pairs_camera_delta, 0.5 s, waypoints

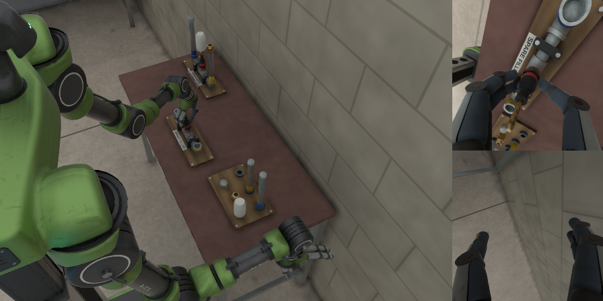R 251 351 1234, 55 41 72, 79 -54 -29, 126, tips 0 -75 146, 12 74 147, -12 74 147. L -174 -123 1758, -12 74 66, 65 -44 62, 33, tips 0 25 145, 12 -24 147, -12 -24 147. Base. Camera 2129, -1 -63 -78

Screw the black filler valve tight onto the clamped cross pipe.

R: position x=+0 y=+1 z=+0 | L: position x=+2 y=+0 z=+0 rotation rx=+0.2 ry=-5.9 rz=-7.7 grip=-1 thumb thumb_x=+0 thumb_y=-3 thumb_z=+0 index index_x=+0 index_y=+2 index_z=+0 middle middle_x=+0 middle_y=+2 middle_z=+0 | base forward=+0 left=+0 turn_left=+0.0
